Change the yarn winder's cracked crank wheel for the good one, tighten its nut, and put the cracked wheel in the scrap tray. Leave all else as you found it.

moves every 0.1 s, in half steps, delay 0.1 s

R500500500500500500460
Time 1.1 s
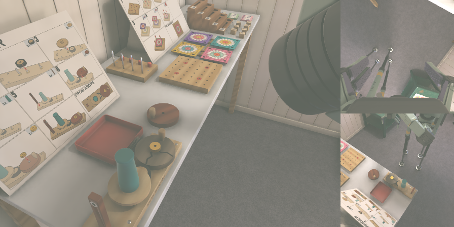C540 R589561375500600500505500600120e540527304

R492502499500500500460
R483506495500498500460
R461514489500498500460
R438522483500496500460
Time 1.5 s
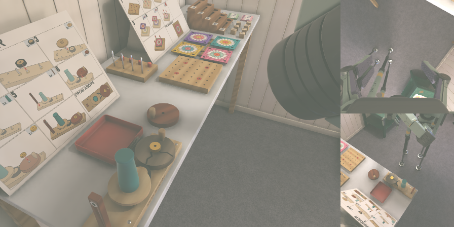C540 R586561374500600500504500600104e539528302

R413530477500494500460
R393534472500492500460e492534426
R382536468500490500460e504520416
R376534467500488502463e509516420
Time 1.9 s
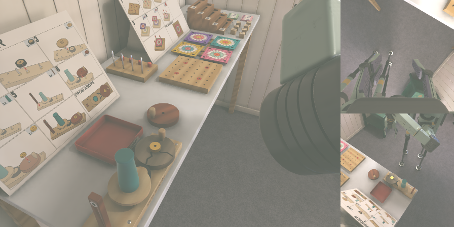C540 R567568369501600500500500600068e536535292

R376532467500488502500e516504430
R376530467500486502500e514506442
R378528467500486502500e507516457
R376530467500486502500
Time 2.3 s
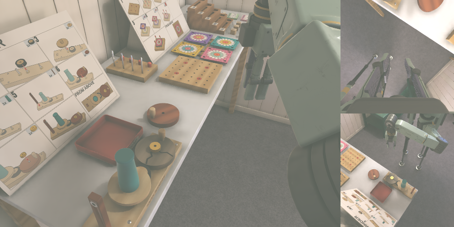C540 R542574363501600500490500600036e539538277

R376530467500486502500e504514476
R376528467500486502500e509494481
R376528467500488502500e506496491
R377530469502490502500
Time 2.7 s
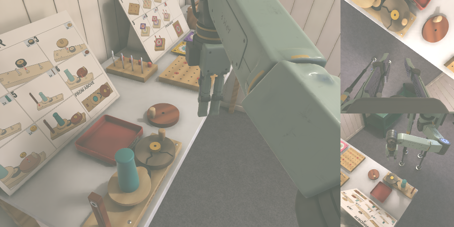C540 R516581356501600500481500598036e540541272

R389534473502492502500
R406534478499494504500
R434530485499496504500
R459524491
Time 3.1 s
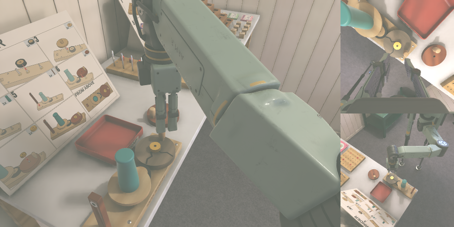C540 R494588350501600500475500597036e538545273

R482516497
hold
hold
hold
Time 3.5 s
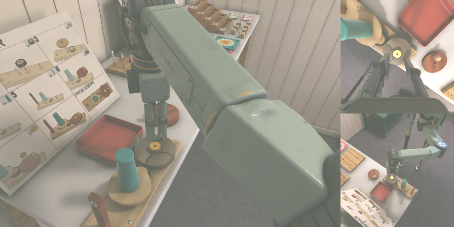C540 R491590349500600500475500597036e537547273

hold
hold
R500508502
R500520500
R500538500
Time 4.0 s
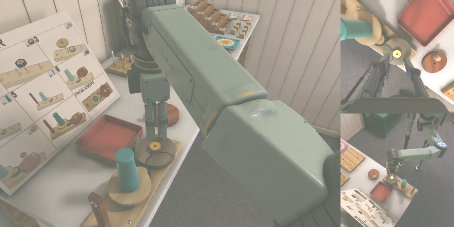C540 R491591349500600500475500597036e537547273

R498552498500502500500
R498556498
R500548500500502500500
R500536500
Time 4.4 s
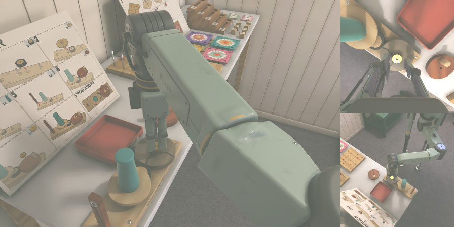C540 R491601349500600500476500597036e536551272

R500526500
R500514500
hold
hold
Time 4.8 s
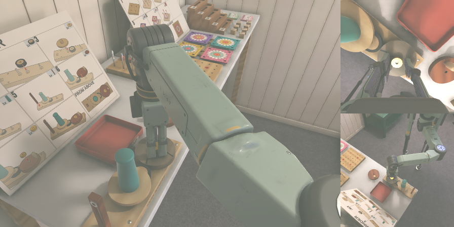C540 R491606349500600500476500597036e536554271

R500500500500500500481
hold
R500502500
hold
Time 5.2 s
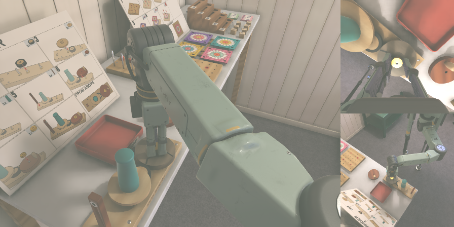C540 R491606349500600500476500597026e536554271

hold
hold
hold
hold
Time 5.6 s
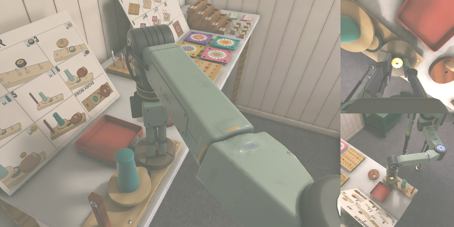C540 R491606349500600500477500597025e536554271

hold
hold
R500502500500488500500
R500502500500472500500
R500502500500448500500
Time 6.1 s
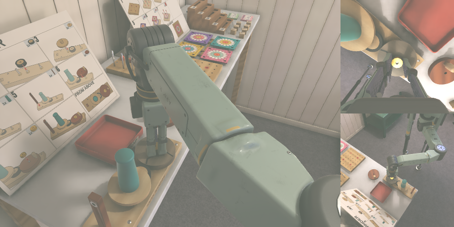C540 R491606349500600500472500596025e536554271

R500502500500428500500
R500502500500410500500
R500502500500400500500
R500502500500398500500
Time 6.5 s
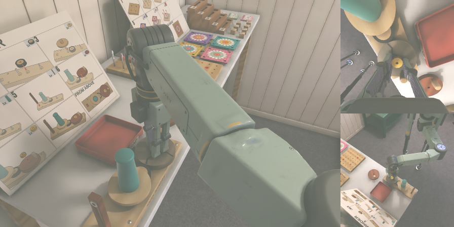C540 R491606349500600500427500568025e536552272

R500502500500404500500
R500502500500416500500
R500502500500442500510
R500502500500512500500
